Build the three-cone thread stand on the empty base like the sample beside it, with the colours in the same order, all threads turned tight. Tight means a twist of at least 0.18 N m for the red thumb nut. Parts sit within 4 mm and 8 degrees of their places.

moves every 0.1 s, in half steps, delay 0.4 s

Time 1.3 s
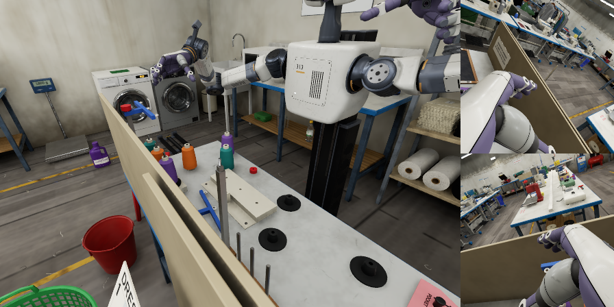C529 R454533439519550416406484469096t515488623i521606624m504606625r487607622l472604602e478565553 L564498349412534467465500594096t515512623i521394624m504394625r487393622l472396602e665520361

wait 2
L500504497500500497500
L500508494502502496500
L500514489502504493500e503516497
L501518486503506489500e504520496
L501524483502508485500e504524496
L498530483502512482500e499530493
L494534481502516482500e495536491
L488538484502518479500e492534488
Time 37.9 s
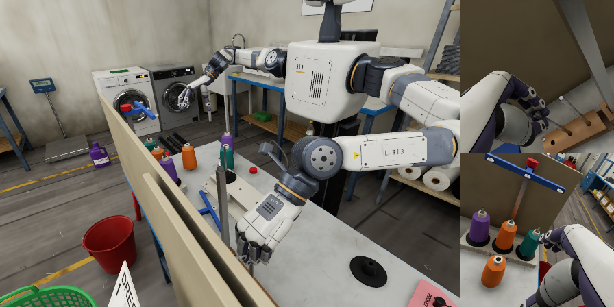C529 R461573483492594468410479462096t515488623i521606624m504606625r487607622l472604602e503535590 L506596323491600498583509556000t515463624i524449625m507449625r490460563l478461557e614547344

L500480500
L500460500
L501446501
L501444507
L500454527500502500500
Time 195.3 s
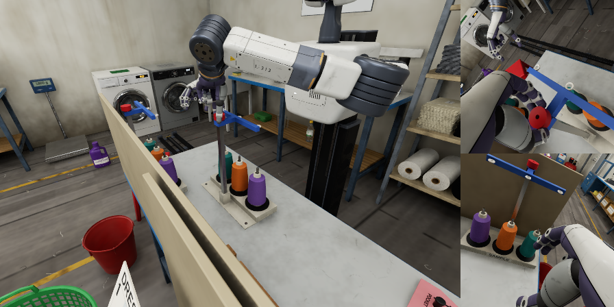C529 R461573483491594468410479461073t515503624i524591626m506591625r490540566l478539559e503536590 L490554403500600500516500401025t511475624i524435625m507434625r490457556l478458551e566527360

Lt506494499
L500500500500498500500l500500501
Lt504496499i499502499m500503499
Lt501499500i500501500m500501500
Lt500501500i500499500m500499500l500500499
Lt500503500i500497500m500496500
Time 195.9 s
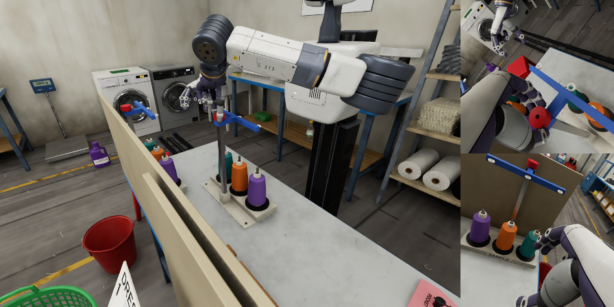C529 R461573483491594468410479461073t515503624i524591626m506591625r490540566l478539559e503536590 L490554403500600500520500402026t511474624i524434625m506433625r490458558l479459552e567526360

Lt500505500i500495500m500494500
Lt502510500i500489500m500490500r500502503l500500502
Lt503507500r500501505l501503503
Lr500501504l501502505
Lt502501500l500500503
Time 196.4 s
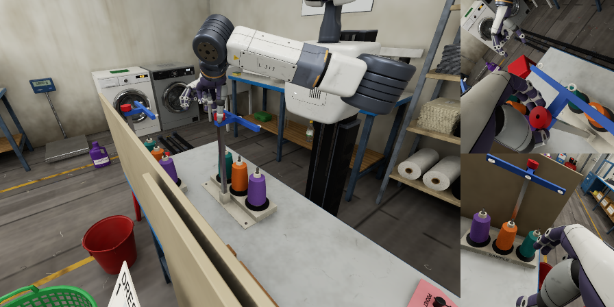C529 R461573483491594468410479461073t515503624i524591626m506591625r490540566l478539559e503536590 L490554403500600500521500402030t511477624i524432625m506431625r490458558l478459552e567526360

Lr500500502l500499503
Lt501500500r500500502l500500503
Ll500500502
Lr500500502
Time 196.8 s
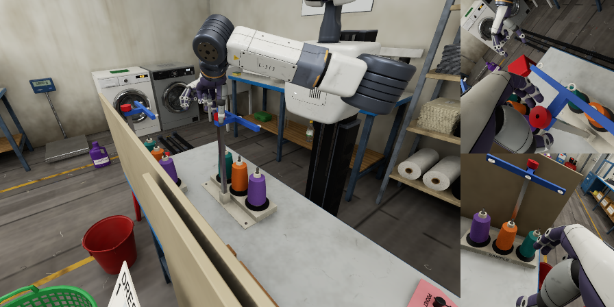C529 R461573483491594468410479461073t515503624i524591626m506591625r490540566l478539559e503536590 L490554403500600500521500402047t514484624i524422625m506422625r490459562l479461556e567526360

Ll501500501
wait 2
L500480500
L500460500
L503452497503494500500
L509462495503488497500
L523470484507478496500
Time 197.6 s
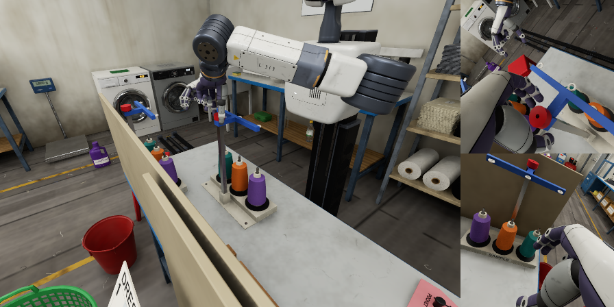C529 R461573483491594468410479461073t515503624i524591626m506591625r490540566l478539559e503536590 L490554403500600500521500402047t515484624i524422625m506422625r490459565l479461560e567526360

L538474476509472495500
L555480465512466495500
L562486461512464495500e587502455
L568488459513462493500e598504456
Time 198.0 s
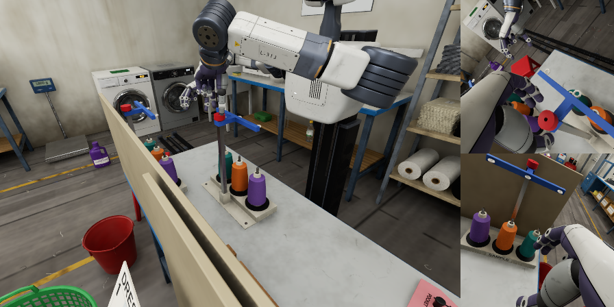C529 R461573483491594468410479461073t515503624i524591626m506591625r490540566l478539559e503536590 L491546402501600501525501403047t515484624i524422625m506422625r490459565l479461560e568523360

L567488460514464495500e596506463
L565488462513464496500
L564490463513466496500
L554492470510472496500
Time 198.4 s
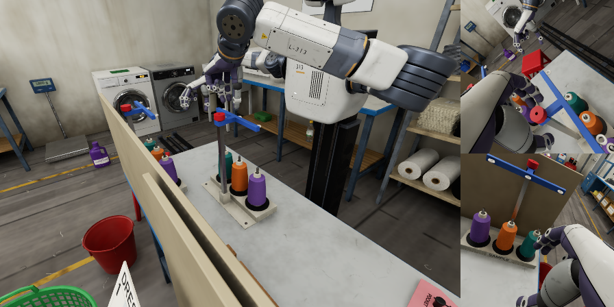C529 R461573483491594468410479461073t515503624i524591626m506591625r490540566l478539559e503536590 L500542397503600509545506411048t515484624i524422625m506422625r490459565l479461560e581523352

L541494476509480498500
L520496487504488499500
hold
hold
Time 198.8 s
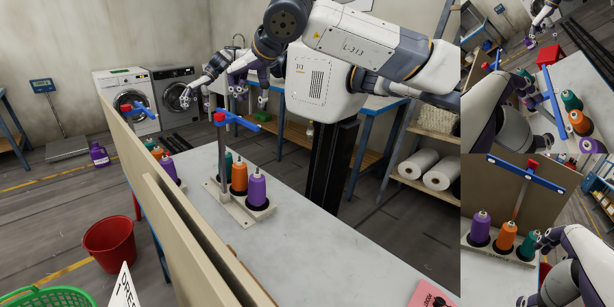C529 R461573483491594468410479461073t515503624i524591626m506591625r490540566l478539559e503536591 L513540389503598518566512425048t515484624i524422625m506422625r490459565l479461560e599525346

hold
hold
hold
hold
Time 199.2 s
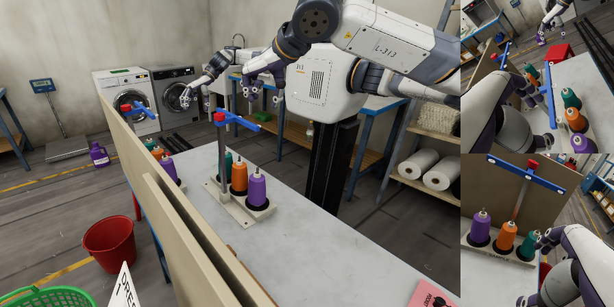C529 R461573483491594468410479461073t515503624i524591626m506591625r490540566l478539559e503536591 L518539386502598522573514433048t515484624i524422625m506422625r490459565l479461560e607526345

hold
hold
hold
hold
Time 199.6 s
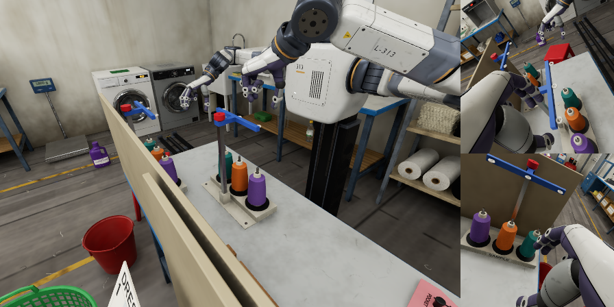C529 R461573483491594468410479461073t515503624i524591626m506591625r490540566l478539559e503536590 L518539386502598522573514433048t515484624i524422625m506422625r490459565l479461560e607526345

hold
hold
hold
hold
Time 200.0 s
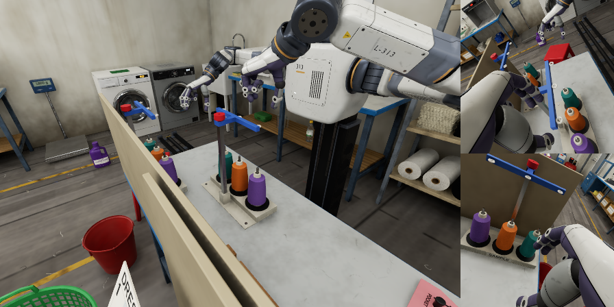C529 R461573483491594468410479461073t515503624i524591626m506591625r490540566l478539559e503536590 L518539386502598522573514433048t515484624i524422625m506422625r490459565l479461560e607526345

done
